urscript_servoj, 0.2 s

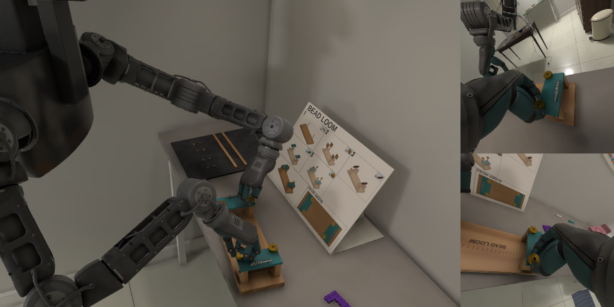R joints 28 29 -46 111 13 -83 50, 524 -110 98, 0 0 -100, 100 1 0, 17, tips 13 29 124, 24 63 126, 5 60 125, -10 42 56. L joints 52 27 -54 73 90 -90 -84, 527 110 97, 0 0 -100, 49 87 0, 19, tips 17 -29 124, 24 -63 125, 6 -62 125, -10 -43 56. Torso joints 411. Base. Camera 587 -791 866, -11 82 -56, 99 14 0
servoj([0.4856, 0.5122, -0.8093, 1.9376, 0.2268, -1.4429, 0.8761]) # right
rq_move(209) # right
set_thumb([0.013, 0.029, 0.124]) # right
set_index([0.024, 0.063, 0.126]) # right
set_middle([0.005, 0.060, 0.125]) # right
set_ring([-0.010, 0.042, 0.056]) # right
servoj([0.8990, 0.4643, -0.9490, 1.2701, 1.5699, -1.5667, -1.4664]) # left
rq_move(205) # left
set_thumb([0.017, -0.029, 0.124]) # left
set_index([0.024, -0.063, 0.125]) # left
set_middle([0.006, -0.062, 0.125]) # left
set_ring([-0.010, -0.043, 0.056]) # left
set_torso([0.411])
set_base([0.000, 0.000, 0.0000])

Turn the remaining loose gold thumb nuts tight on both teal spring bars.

servoj([0.4751, 0.3864, -0.8131, 1.8953, 0.0209, -1.6558, 1.1311]) # right
rq_move(248) # right
set_thumb([0.018, 0.044, 0.120]) # right
set_index([0.022, 0.054, 0.124]) # right
set_middle([0.005, 0.055, 0.123]) # right
servoj([0.9888, 0.3579, -1.0183, 1.0991, 1.5764, -1.7530, -1.7745]) # left
rq_move(245) # left
set_thumb([0.016, -0.043, 0.120]) # left
set_index([0.023, -0.058, 0.124]) # left
set_middle([0.006, -0.057, 0.123]) # left
set_ring([-0.010, -0.042, 0.056]) # left
set_base([0.000, 0.000, 0.0001])
